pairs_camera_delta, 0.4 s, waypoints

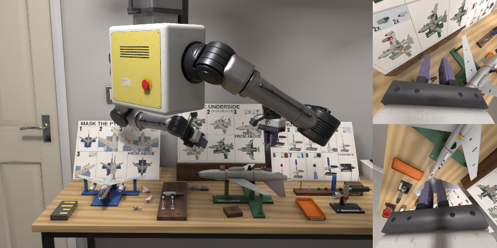R 342 74 1479, -1 98 22, -68 -17 71, 12. L 70 88 1654, 61 45 65, 70 6 -71, 22. Base. Camera 643, 0 -98 -21

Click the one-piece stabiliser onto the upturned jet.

R: position x=+36 y=+50 z=+22 rotation rx=-0.2 ry=+30.6 rz=+6.9 grip=-12 | L: position x=+0 y=+0 z=+0 rotation rx=+0.1 ry=+0.0 rz=+0.0 | base forward=+0 left=+0 turn_left=+0.0
